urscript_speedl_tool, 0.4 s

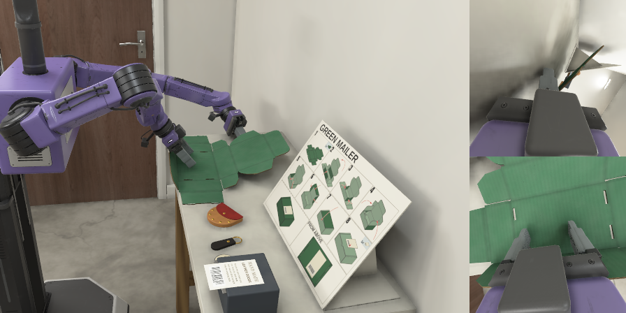R -115 705 1356, 61 79 10, 17 0 -99, 79. L 81 709 1510, 47 44 -76, 23 -90 -37, 0. Base. Camera 1606, 3 46 89, 100 -6 0

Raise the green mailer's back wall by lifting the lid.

speedl(in_tool([0.000, 0.000, 0.000, 0.00, 0.00, 0.00]), a=5) # right
rq_move(41) # right
speedl(in_tool([-0.026, 0.053, 0.014, -0.21, -0.08, 0.03]), a=5) # left
rq_move(255) # left
set_base([0.000, 0.000, 0.000])
